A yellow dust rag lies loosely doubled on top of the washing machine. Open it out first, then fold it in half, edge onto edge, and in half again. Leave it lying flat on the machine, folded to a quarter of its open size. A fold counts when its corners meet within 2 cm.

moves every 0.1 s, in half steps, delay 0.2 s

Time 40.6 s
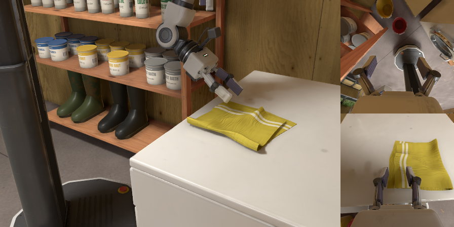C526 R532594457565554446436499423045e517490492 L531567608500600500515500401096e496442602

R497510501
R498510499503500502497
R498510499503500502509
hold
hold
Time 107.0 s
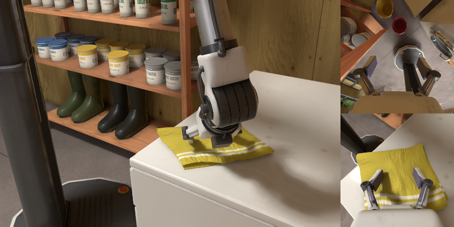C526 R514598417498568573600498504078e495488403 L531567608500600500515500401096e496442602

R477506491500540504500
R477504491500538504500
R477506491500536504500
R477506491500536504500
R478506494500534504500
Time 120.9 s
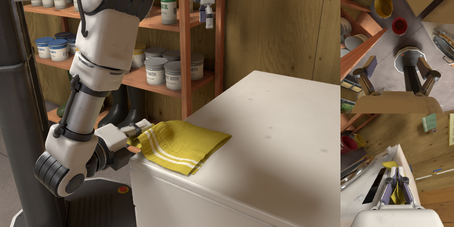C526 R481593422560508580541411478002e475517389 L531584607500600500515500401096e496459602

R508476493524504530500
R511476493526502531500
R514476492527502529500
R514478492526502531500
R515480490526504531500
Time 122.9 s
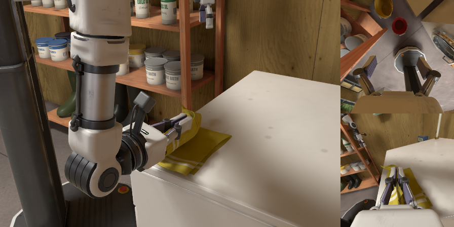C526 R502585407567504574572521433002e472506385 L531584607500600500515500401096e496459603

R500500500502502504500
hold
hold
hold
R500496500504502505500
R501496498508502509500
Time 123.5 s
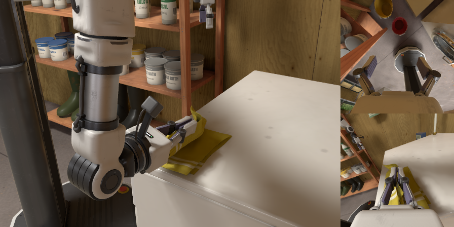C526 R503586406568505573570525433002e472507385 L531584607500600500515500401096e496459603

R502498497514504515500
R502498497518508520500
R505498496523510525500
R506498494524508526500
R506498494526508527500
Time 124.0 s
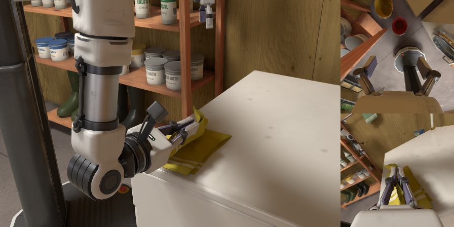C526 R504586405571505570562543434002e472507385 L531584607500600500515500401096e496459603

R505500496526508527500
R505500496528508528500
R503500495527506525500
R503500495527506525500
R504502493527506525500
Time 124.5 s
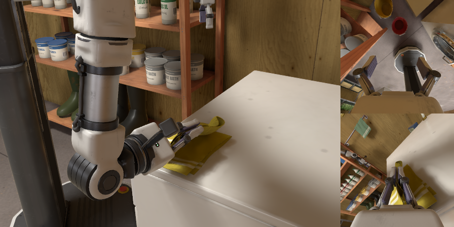C526 R506586403574505567545570445002e473507385 L531584607500600500515500401096e496459603

R503502495525506524500
R502502497523504520500
R501500498518502517500
R500500500512502511500
R500498500506502506500
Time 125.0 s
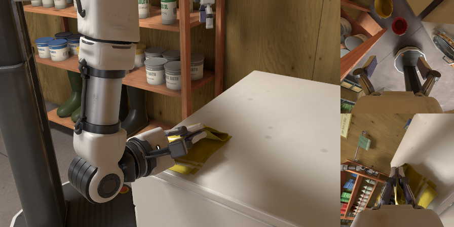C526 R507587402576505565529587460002e474509387 L531584607500600500515500401096e496459603

hold
hold
hold
R498502499496496500500
R502508497490490497500
R503512495486486496500
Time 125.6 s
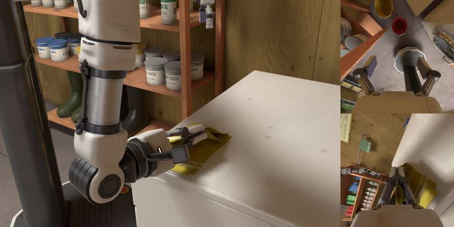C526 R507587401576506565527588462002e474509387 L531584607500600500515500401096e496459603

R503516495484486495500
R503516495481486496500
R503516495482486494500
R502512497484488495500
R501510498487490495500
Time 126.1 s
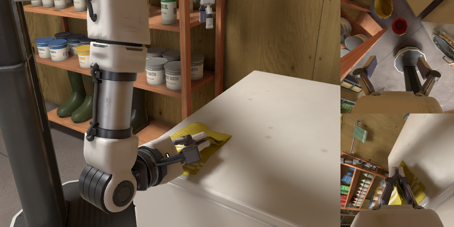C526 R509592400567513573535581454002e476512389 L531584607500600500515500401096e496459603

R501508498489490496500
R499508497491492495500
R498504499495496497500
R497500501497498498500
hold
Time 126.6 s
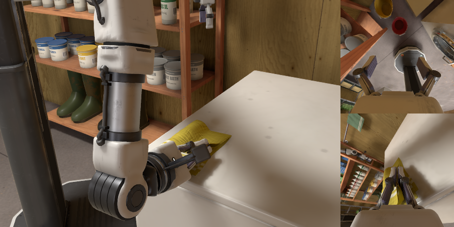C526 R509594399562517577541576450002e478514390 L531584607500600500515500401096e496459603

hold
R498496503500498500500
R500496504499496502500
R501498503499494502500
R501498503501494503500
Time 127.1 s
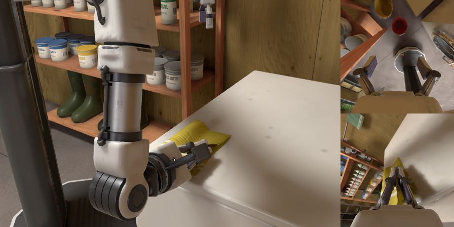C526 R509594399561517577542576450002e478513390 L531584607500600500515500401096e496459603

R501498503501494503500
R501496503499494502500
hold
hold
R496498502
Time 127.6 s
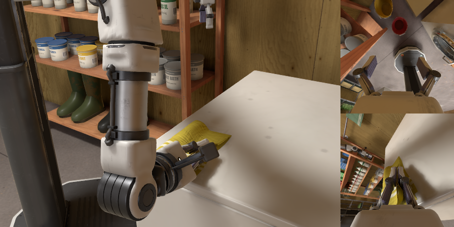C526 R510594399557519580543576452002e478513390 L531584607500600500515500401096e496459603

hold
hold
R506492494500500500514
R514486487500500500519
R523480481498500499500
R524478482495500497507
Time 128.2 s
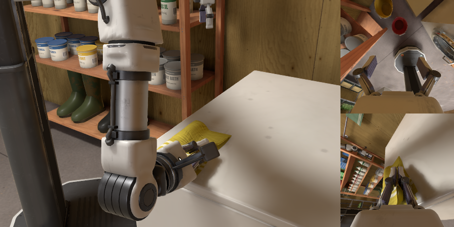C526 R511593398557519580543576452022e478513390 L531584607500600500515500401096e496459603

R522472483491500492500
R512470486486498488505
R505472491483496481500
R500478496480496479504
R498482499480496479500
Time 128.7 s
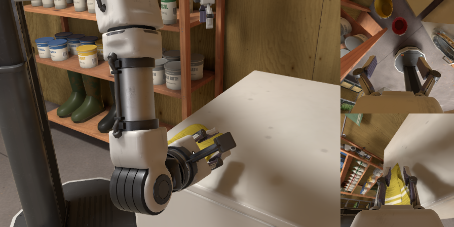C526 R516588393557521579549568446034e476507387 L531584607500600500515500401096e496459603

R498484499482496480500
R497488501484496484500
R497492501488496489500
R499494502492498493500
R497496501498498496503
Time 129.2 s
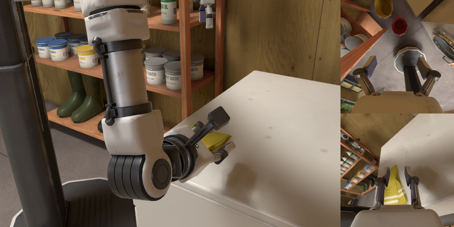C526 R516585393558525578559552439038e471501383 L531584607500600500515500401096e496459603

hold
R498496503
R498496503
hold
hold
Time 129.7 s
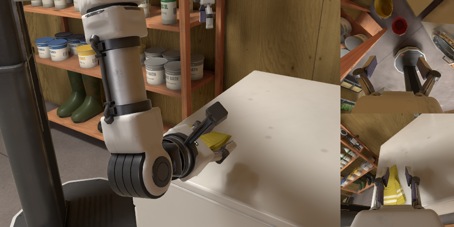C526 R516585393558525578561550439041e471501383 L531584607500600500515500401096e496459603

hold
hold
R496494502
hold
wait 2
R492496502499500495504
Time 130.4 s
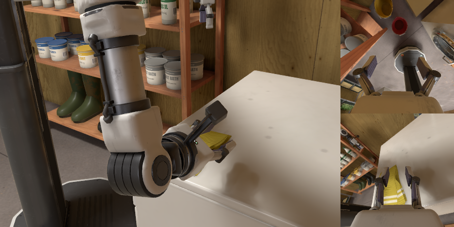C526 R516585393558525578561550439041e470501383 L531584607500600500515500401096e496459603

R484496504496498486514
R473498507492496477500
R463500511490494469516
R455502513489492463500
R450504515487492462513
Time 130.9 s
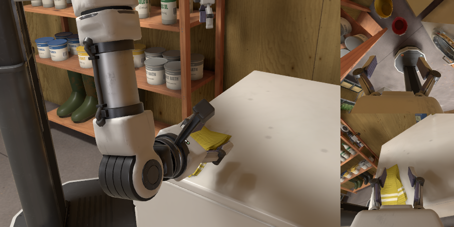C526 R511585394559520578569538438066e469502383 L531584607500600500515500401096e496459603

R443508518487494462500
R440512520487494462512
R441520521489494468500
R447530520488496472500
R469536514494498483500
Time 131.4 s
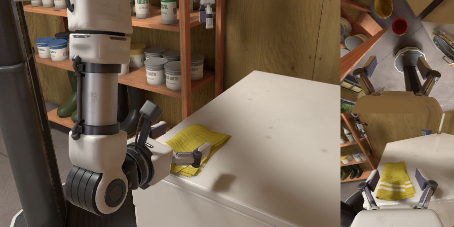C526 R498588398560511579579507439089e471510385 L531584607500600500515500401096e496459603

R490536506
R505524499
R511510493
R515498490
R512494491
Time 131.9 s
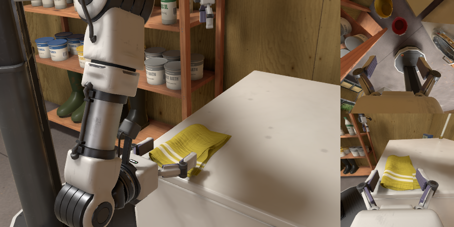C526 R496595399560509580580500440089e475522391 L531584607500600500515500401096e496459603

R512494491
R511496493
R511500493
R508500493
R505500496
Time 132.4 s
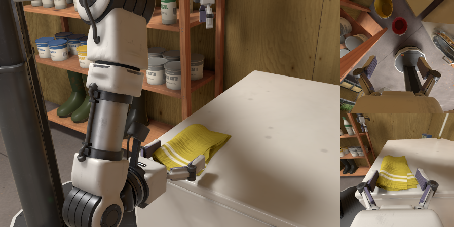C526 R499595396560509580580500440089e476522392 L531584607500600500515500401096e496459603

hold
hold
hold
R496498502498500503500
R495500501499500506496
R495500501500500507500
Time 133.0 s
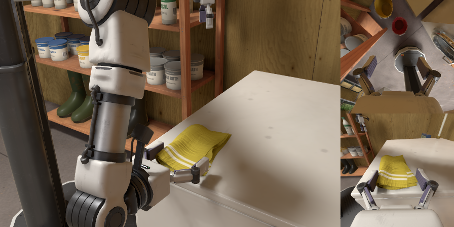C526 R500595396560510580580501440089e476523392 L531584607500600500515500401096e496459603

R495502501500500507500
R497502501502500508500
R497502501502502508500
R499504502503502506500
R499502502504502505497
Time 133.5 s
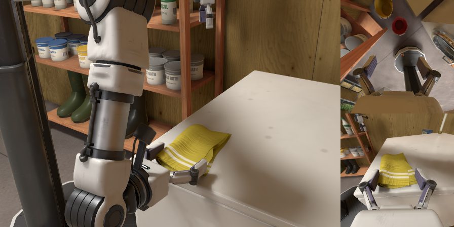C526 R500596395559512580580506440085e476522391 L531584607500600500515500401096e496459603

R498502499
R499502497502500504494
R499502497
R499502497501500503496
R499502497501500503500
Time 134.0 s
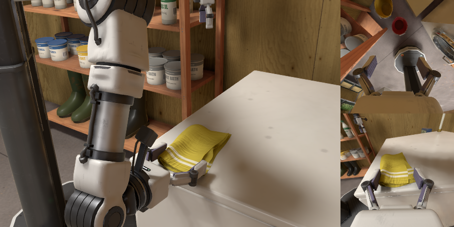C526 R500596395560512579579509439079e475523392 L531584607500600500515500401096e496459602

R501502498501500503496
R500502496501500505500
hold
hold
R498504499
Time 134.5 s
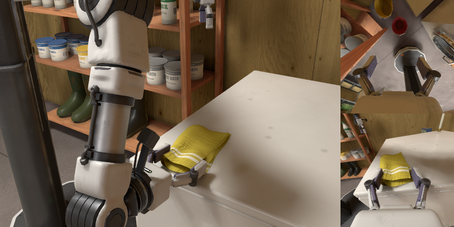C526 R500596394559512580579510440072e475524392 L531584608500600500515500401096e496459602

hold
hold
hold
R498502503501500503506
R496502507501500503514
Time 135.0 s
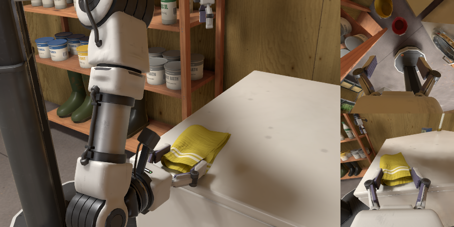C526 R500596394559511580579510440071e475524392 L531584608500600500515500401096e496459602

R494502510
R493504512499502502507
R495504513499500502500
R496500511497500501495
R499484506497500505500
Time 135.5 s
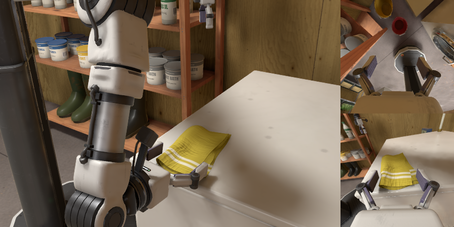C526 R500596395560511579579509439092e476523392 L531584607500600500515500401096e496459602

R503466506494500506475
R513456514486496504500
R521458531478492499477 L496498502
R527470537476486498500
R527484534479482500491
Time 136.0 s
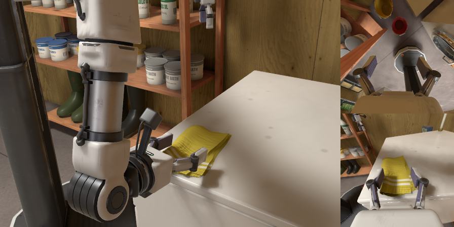C526 R502590399558520579580505440056e470506384 L531584607500600500515500401096e496459603

R523494525486482501500
R518498517490484501500
R508498509495490501500
hold
hold
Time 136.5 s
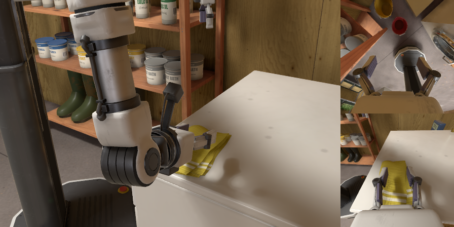C526 R508589404548529583587499450047e468498382 L531584607500600500515500401096e496459602

hold
hold
R490496501506502501514
R481498501513502501540
R472502500521504500500
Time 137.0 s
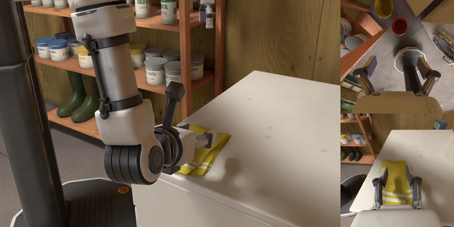C526 R507588404548529583587500450052e468498382 L531584607500600500515500401096e496459603

R470508496525504501523
R473518487526504503500
R481526482524502502500
R488530489517500503500
R495530497510500503494
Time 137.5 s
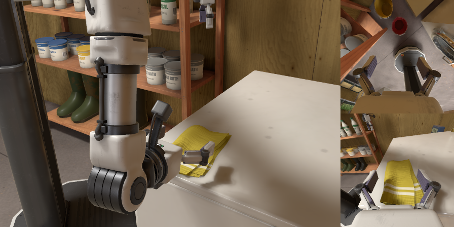C526 R502592401550513586585511449095e477514390 L531584607500600500515500401096e496459603

R500518500
R502506497501502503490
R502504497
R502504497501500503496
R500504496
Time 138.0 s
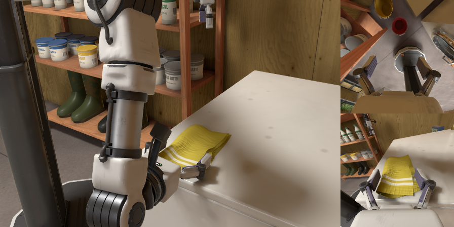C526 R502596400550510586585514449082e478524394 L531584608500600500515500401096e496459603

R500504496499500502497
R500504496497500501500
R499504497497500498500
R499504497
hold
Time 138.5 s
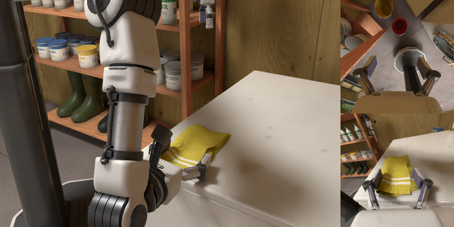C526 R502596399549509586586512450077e478525394 L531584607500600500515500401096e496459602

hold
hold
R499502497498500503496
R500504496495500504492
R500504496494500503500
R499504497494500503495
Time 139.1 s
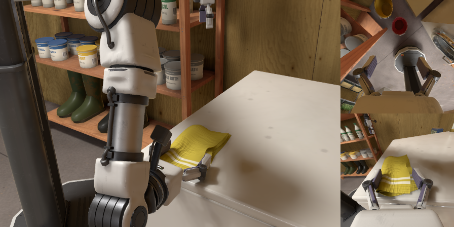C526 R502596398549509586586511450072e478525394 L531584607500600500515500401096e496459602

R500504496494500503500
R502504497
R502504497496500502500
R501504498
hold
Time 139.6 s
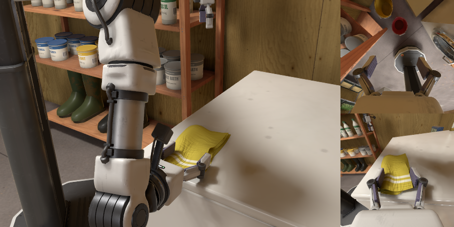C526 R503596397549513586586509450064e477524394 L531584608500600500515500401096e496459602

hold
hold
R497504501497500498500
R497506501494500490500
R497502501489498482500
R499498502488498477506
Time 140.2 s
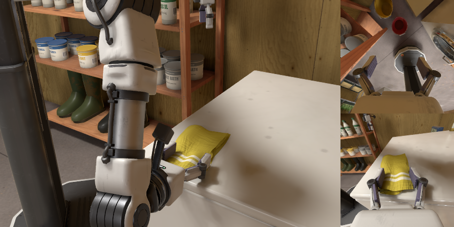C526 R503597397549513586586506450064e477525394 L531584607500600500515500401096e496459602

R501496503488498477500
R503496502490498478513
R505496503490496481500
R505496503491498483506
R508498502492498486500
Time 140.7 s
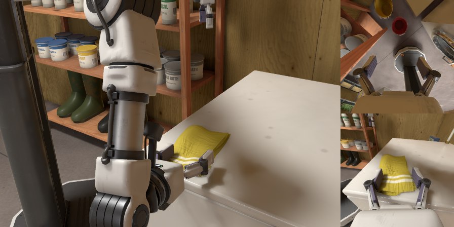C526 R503596398550510586586487451078e478525394 L531584608500600500515500401096e496459602

R506498501
hold
hold
hold
hold
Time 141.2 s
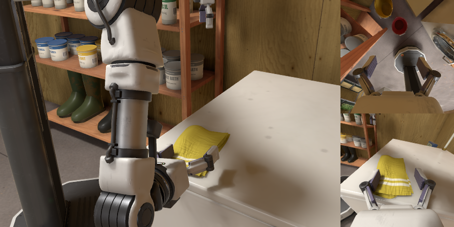C526 R505595398549510586586480453084e478524394 L531584607500600500515500401096e496459602

R502498501
R503496502497500501500
R504494500498502503500
R504492500497502505500
R504490498498502508500
R504488498498500511500
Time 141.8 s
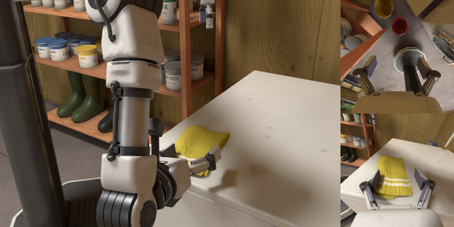C526 R506594398550511586586482453084e478521393 L531584607500600500515500401096e496459602

R502486497500502512500
R501484494502506513500
R500484488504508516500
R500482484504510516500
R502478473503512515500
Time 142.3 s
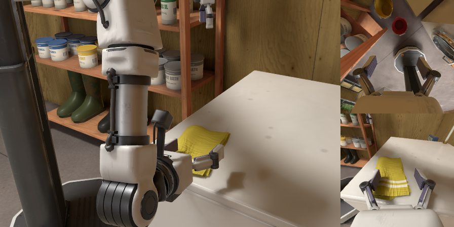C526 R507591395551516584586494449084e477515390 L531584607500600500515500401096e496459603

R502478464502514513500
R501484459499512506500
R499488462496510502500
R497494477
hold
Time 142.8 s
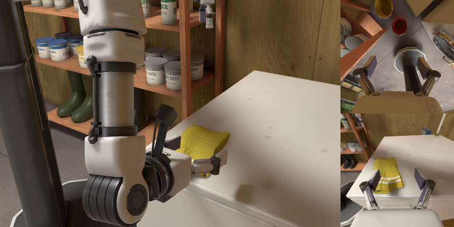C526 R507588387558520579581500441084e472510386 L531584607500600500515500401096e496459603

hold
hold
hold
R496496500504504505500
R495496497508506509497
R494496494513510517500
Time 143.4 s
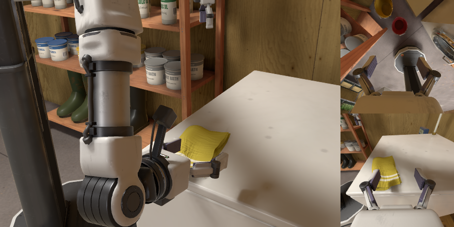C526 R507588386559520578580501440084e472510385 L531584607500600500515500401096e496459603

R492498493517510522496
R492498491522514526500
R492498491522514529497
R492496491524516530500
R493496492523514527497
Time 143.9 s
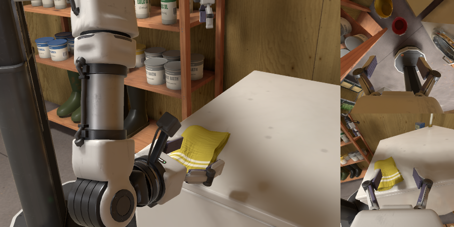C526 R506588383563519576571526434074e470511385 L531584607500600500515500401096e496459603

R493498492525514528500
R493498492525514528500
R492498493525514528500
R492498493524514526496
R492500493524514526500
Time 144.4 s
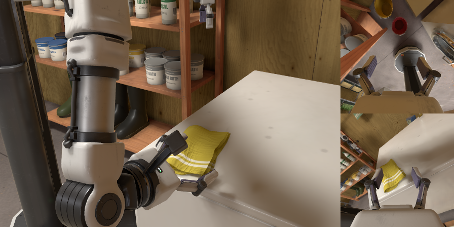C526 R505588381567519572553556436071e469511384 L531584607500600500515500401096e496459603

R493500492524514526500
R495502493524514526497
R494506494525514524495
R494508494525514524500
R496510495525514524500
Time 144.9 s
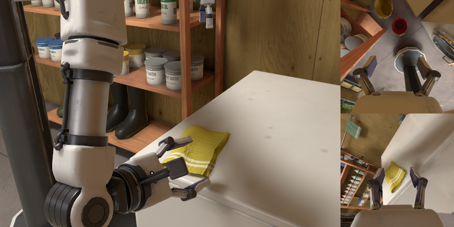C526 R503589378571518568531578446062e469513385 L531584607500600500515500401096e496459603

R496510495524514523500
R496512495525514521497
R496510495523512520500
R495510497521512519500
R495506497517510514500
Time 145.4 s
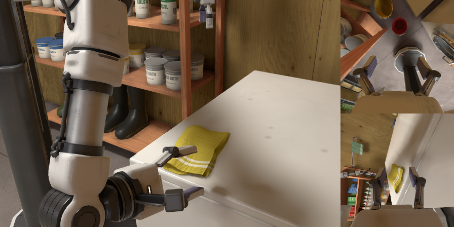C526 R503592377575518563509592463059e470518387 L531584607500600500515500401096e496459603

R496506500513508510500
R497502501
hold
hold
hold
